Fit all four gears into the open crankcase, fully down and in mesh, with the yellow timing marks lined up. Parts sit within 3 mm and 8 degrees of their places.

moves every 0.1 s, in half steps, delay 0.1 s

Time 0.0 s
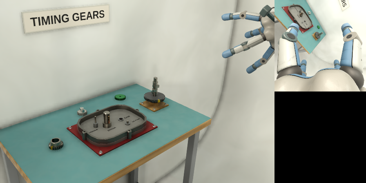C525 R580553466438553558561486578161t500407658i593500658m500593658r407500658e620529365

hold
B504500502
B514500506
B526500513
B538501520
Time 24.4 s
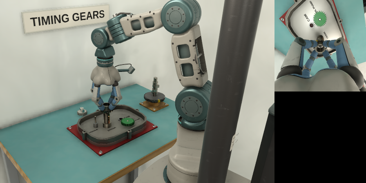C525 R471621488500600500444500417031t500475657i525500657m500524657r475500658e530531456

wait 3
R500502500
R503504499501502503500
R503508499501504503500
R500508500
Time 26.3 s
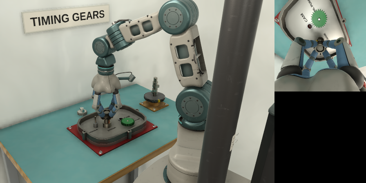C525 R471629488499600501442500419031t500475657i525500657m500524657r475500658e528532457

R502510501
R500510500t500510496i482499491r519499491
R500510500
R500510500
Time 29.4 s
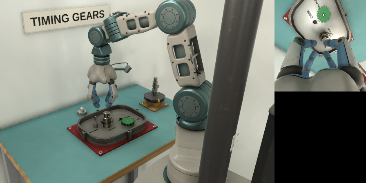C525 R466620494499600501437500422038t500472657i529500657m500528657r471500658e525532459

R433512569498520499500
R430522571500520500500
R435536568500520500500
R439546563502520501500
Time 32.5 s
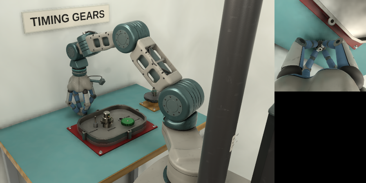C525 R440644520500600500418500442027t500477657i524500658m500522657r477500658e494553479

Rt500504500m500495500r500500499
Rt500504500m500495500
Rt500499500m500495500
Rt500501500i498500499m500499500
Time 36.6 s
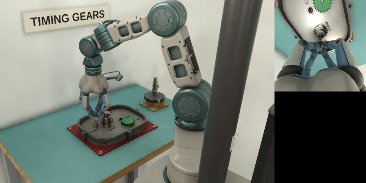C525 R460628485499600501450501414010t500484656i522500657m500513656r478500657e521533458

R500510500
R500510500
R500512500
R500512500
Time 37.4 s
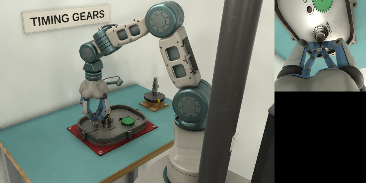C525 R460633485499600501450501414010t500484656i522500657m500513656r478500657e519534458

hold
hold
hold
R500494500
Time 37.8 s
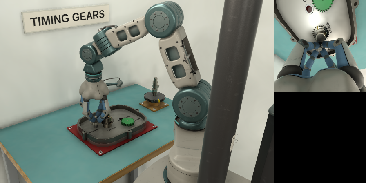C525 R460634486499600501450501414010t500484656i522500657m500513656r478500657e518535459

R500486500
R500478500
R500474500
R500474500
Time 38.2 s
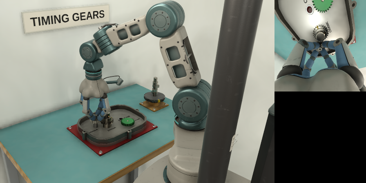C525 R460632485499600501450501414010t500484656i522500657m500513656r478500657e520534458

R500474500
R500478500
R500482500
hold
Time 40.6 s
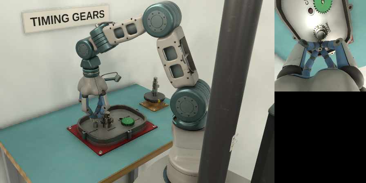C525 R460631486504600500451502413010t500484656i522500657m500513656r478500657e517534459

R500510500
R500510500
R500512500
R500512500
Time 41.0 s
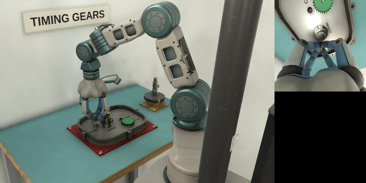C525 R460633486504600500451502413010t500484656i522500657m500513656r478500657e516535459

R500508500
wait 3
Rt500502499i493500497m500497498r506500497
Rt500501500i499500500m500501500r499500500
Rt500498500i502500500m500502500r498500500
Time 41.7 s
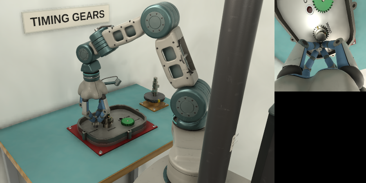C525 R460634486504600500451502413011t500484656i523500657m500513656r478500657e516535459

Rt500495500i504500500m500504500r496500500
Rt500492500i506500499m500511500r494500500
R500502500t500490501i506500500m500514501
Rt500491501i501500500m500514501r499500500
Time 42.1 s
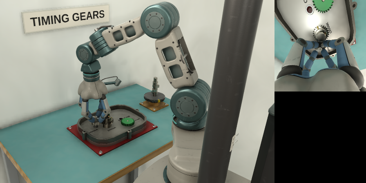C525 R460634486504600500451502413022t500478656i527500657m500519656r473500657e516535459

Rt500496501i498500501m500508502r502500501
Rt500500501m500501501r502500501
Rt500502500
Ri499500500m500497500
hold
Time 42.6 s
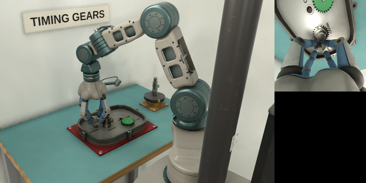C525 R460635486504600500451502413036t500473657i527500658m500528658r474500658e515535459

hold
R500488500
R502474501
R508452507500502500500
R515432516500506500500
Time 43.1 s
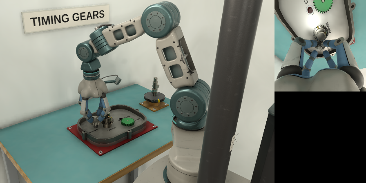C525 R460632486504600500451502413034t500473657i527500658m500526657r474500658e517535459

R532422530500510500500e546492497
R546424542500514500500
R560432553500518500500
R563442561500520500500
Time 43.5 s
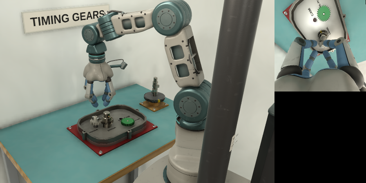C525 R467617492503600500445502416034t500474657i526500658m500526657r474500658e525532458

R566452566500522500500
R571460568500524500500
R573466569502524501500
R574474571502524501500
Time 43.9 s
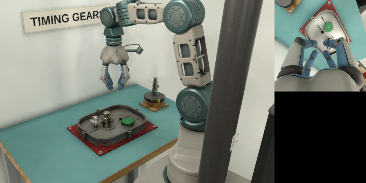C525 R481606505502600499432501426034t500474657i527500658m500526657r474500658e534531459

R576480572502524501500
R576486572502524501500
R576490572502526501500
R576494574500526500500
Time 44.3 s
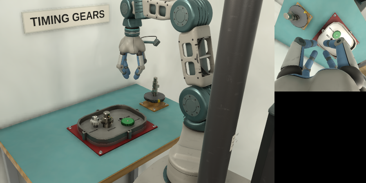C525 R497601520501600500420501440034t500474657i526500658m500526657r474500658e539532462

R576504574500524500500
R574512571502524501500
R567520562502522501500
R556528552502518501500e519520535
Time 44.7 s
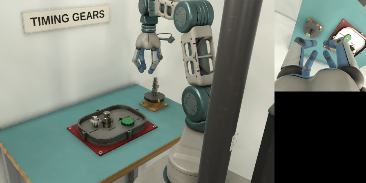C525 R513601536501600500410500455034t500474657i526500658m500526657r474500658e542534470

R534530536502510501500
R515524516502506501500
R503514503
hold
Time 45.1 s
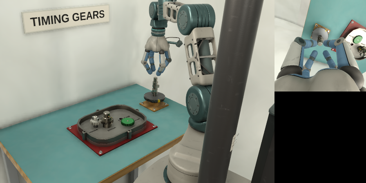C525 R522607544500600500407500464034t500474657i526500658m500526657r474500658e545537476

hold
hold
hold
R500504500
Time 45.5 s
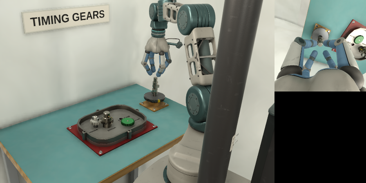C525 R522608544500600500407500464034t500474657i526500658m500526657r474500658e545537476

R500510500
R500520500
R500526500498500499500
R500530500
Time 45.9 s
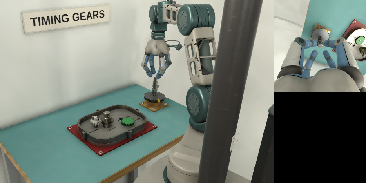C525 R522611544500600500407500464034t500474657i526500658m500526657r474500658e545538476

R500530500
R500522500
R500514500
hold
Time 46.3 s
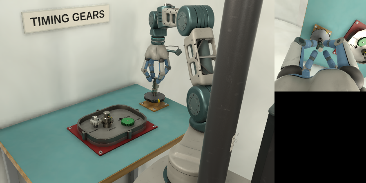C525 R522616544500600500407500464034t500474657i526500658m500526657r474500658e545538477

hold
hold
R500500500t500504500i494500500m500495500r506500500
hold
Rt500504500i494500500m500495500r506500500
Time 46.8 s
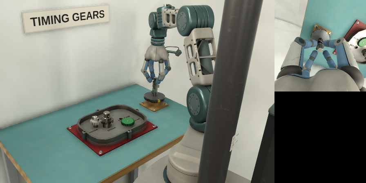C525 R522617544500600500407500464032t500474657i525500658m500526657r475500658e545539477

Rt500504500i494500500m500495500r506500500
Rt500504500i494500500m500495500r506500500
Rt500504500i494500500m500495500r506500500
Rt500504500i499500499m500495500r501500499
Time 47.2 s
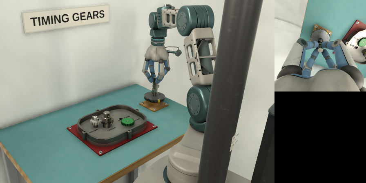C525 R522617544500600500407500464020t500480657i518500658m500519658r482500658e545539477

Rt500504500i499500499m500499500
Rt500505500
Rt500505497i488500494m500489494r513500494
Rt500516489i470500482m500471482r530500482
Rt500526481i458500468m500458467r544500467
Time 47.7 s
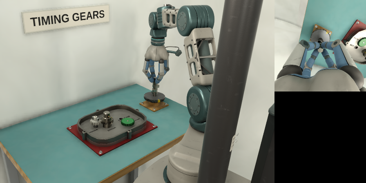C525 R522617544500600500407500464015t500484658i517500658m500517658r481500658e545539477

Rt500528480i456500464m500456464r547500462
Rt500527481
Rt500526482
hold
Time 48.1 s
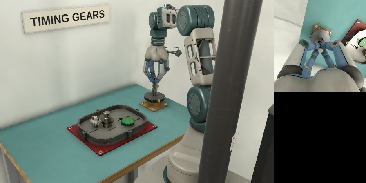C525 R522617544500600501407500464011t500486656i515500657m500515657r482500658e545538477

hold
R501492498
R501484498
R501466498
R499448496
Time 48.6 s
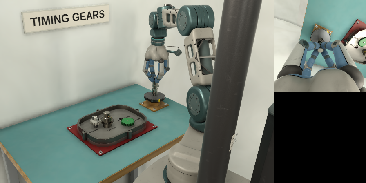C525 R522616544500600500407500464011t500485656i515500657m500515657r482500658e545538477

R492442487498506499500
R483440477498516499500
R469448463500530500500
R455460448500542500500
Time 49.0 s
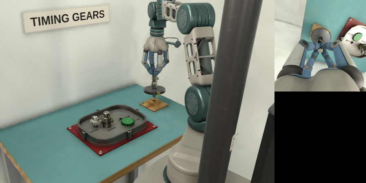C525 R519605541500600500404500472011t500486655i515500657m500516657r483500658e544536474

R443478433500552500500
R435488426500558500500i457501465m499457463r547501460
R435496421498562499500
R435498421498562499500e494488464
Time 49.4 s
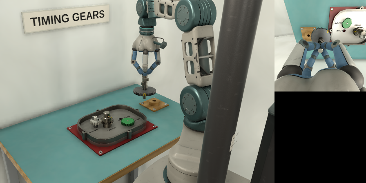C525 R507602527500600501401500511011t500486656i515500657m500516657r483500658e542532464

R437502422500562500500
R438504425499560502500
R440508430497556501500
R448510439497550501500i457501466m499456464r547501460
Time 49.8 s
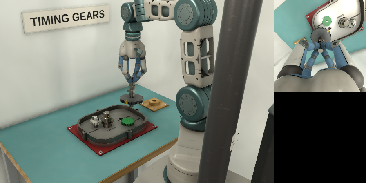C525 R493604511500600501415500553011t500486655i515500657m500516657r483500658e540529457

R460512452499540502500i457501466m499457464r547501460
R470512464499530502500i457501466m499456464r547501460
R481510476500518500500t500525483i457501466m499457464r547501460
R490508488500508500500i457501465m499456463r547501459
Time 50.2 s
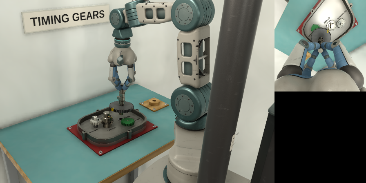C525 R485608501500600500433500574011t500486655i515500657m500516657r483500658e538529453

Ri457501465m499456463r547501459
Ri457501465m499456463r547501459
Ri457501466m498456463r547501459
Ri457501466m498457463r547501459
R501494498i457501466m498456463r547501459
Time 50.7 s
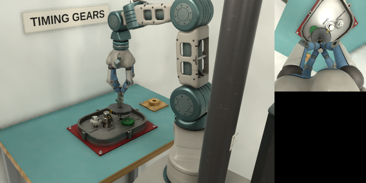C525 R484609500500600500434500575011t500486656i515500657m500516657r483500658e537529453

Ri457502466m498456463r547501459
Ri457502466m498456463r547501459
Ri457502466m498456463r547502459
Rt499525483i457502466m498456463r547502459
Rt499525483i457502466m498456463r547502459
Rt499525483i458502466m498456463r548502458
R501498498503502499500t499525483i458502466m498456463r548502458
R501502498505502498500i458502466m498456463r548502458
R501504498506502496500i458502466m498456463r548502458
R503502499506502496500t499525484i458502466m498456463r548502458
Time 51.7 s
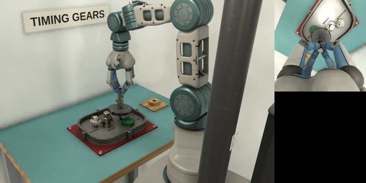C525 R485610500501600502435499576011t500486655i515500657m500516657r483500658e537528453

R501502498505502498500t499525484i458502467m498456463r548502458
R501502498t499525484i458502467m498456463r548502458
R501504498t499525484i458502467m498456463r548502458
R500504500i458502466m498456462r548502457
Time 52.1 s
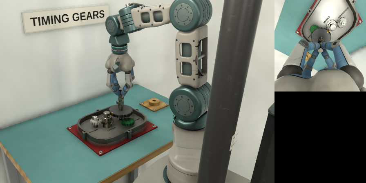C525 R485612500503600505436498577011t500486656i515500657m500516657r483500658e536528452

R501504498i458502466m498456462r548502457
R501506498t499525484i458502467m498456462r548502457
R501504498t499525484i458502467m498456462r548502457
R501504498t499525484i458502467m498456462r548502457
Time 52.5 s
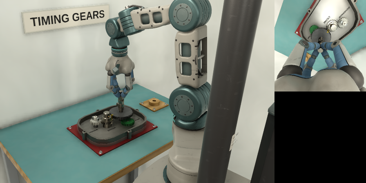C525 R485615500503600506436498577011t500486656i515500657m500515657r483500658e536529453

R500504500t499524484i458502467m498456462r548502457
R500504500t499524484i458502467m498456462r548502457
R501502498t499524484i458502467m498456462r548502456
R501500498t499524484i458502467m498456462r548502456
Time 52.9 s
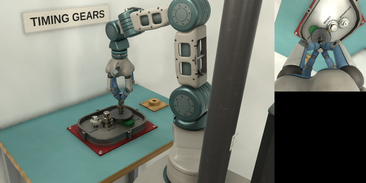C525 R485617500504600505436498577011t500486656i515500657m500515657r483500658e535529453

Rt499524484i458502467m498456462r548502456
Rt499524484i458502467m498456462r548502456
Rt499524484i458502467m498456462r548502456
Rt499524484i458502467m498456462r549502456
Ri458502468m498456462r549502456
R500506500t499516491i471502481m498468478r536502475
Rt500504498i493500497m499492496r509500496
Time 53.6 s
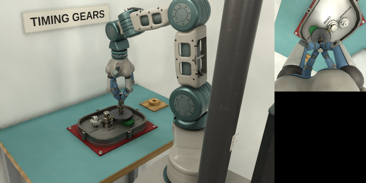C525 R485617500504600506436498577011t500486656i515500657m500515657r483500658e535529453

R502504501t500498500i502500500m500502500r498500500
R502502501t500496500i504500500m500503500r496500500
Rt500493500i507500500m500507500r491500500
R502498501t500479500i521500499m500521499r480500499
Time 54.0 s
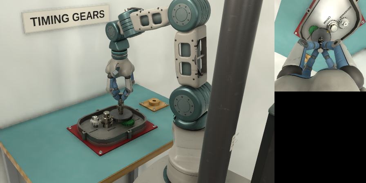C525 R485617500503600506436498577018t500482656i519500657m500519658r481500658e535529453

R500496500t500479501i522500499m500523499r478500499
R500492500i516500500m500516500r485500499
R501484498t500494501
R503464492
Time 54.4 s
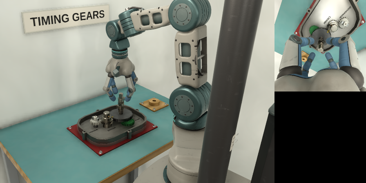C525 R485616500503600505436498577060t500461657i539500657m500540657r460500657e536529453

R508446484
R517436470
R523436459
R527450454
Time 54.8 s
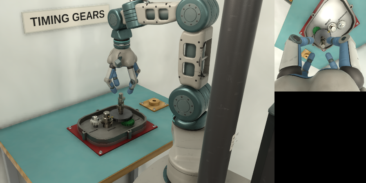C525 R488604496503600506436497577062t500460657i540500657m500540657r459500657e540528449

R524468458
R518482468
R511492481
hold
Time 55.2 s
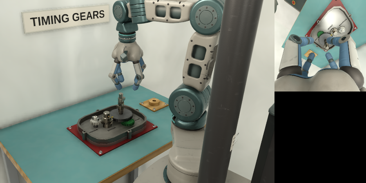C525 R492598488503600506436497577062t500460657i540500657m500540657r459500657e548528444

R501500498
hold
hold
hold
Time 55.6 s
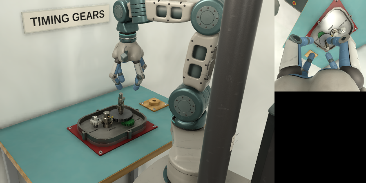C525 R492598487503600505436498577062t500460657i540500657m500540657r459500657e549528443

hold
hold
hold
hold
